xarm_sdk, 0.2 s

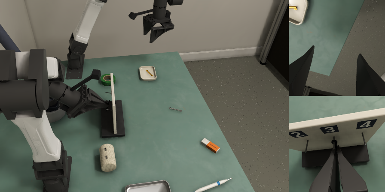R 203 -69 99, 70 7 -71, 9 -100 -1, 4. L 394 357 112, -3 -3 -100, -26 97 -2, 75. Camera 247 -731 722, 10 74 -66, 99 -10 4
right.set_servo_cartesian([202.7, -69.0, 98.9, -179.6, -44.4, 5.0])
right.set_gripper_position(41)
left.set_servo_cartesian([393.7, 356.7, 112.3, -178.6, -2.2, -165.2])
left.set_gripper_position(850)

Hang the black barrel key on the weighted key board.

right.set_servo_cartesian([202.5, -69.1, 99.0, -179.5, -44.4, 5.0])
right.set_gripper_position(427)
left.set_servo_cartesian([393.8, 356.5, 112.4, -178.6, -2.2, -165.3])
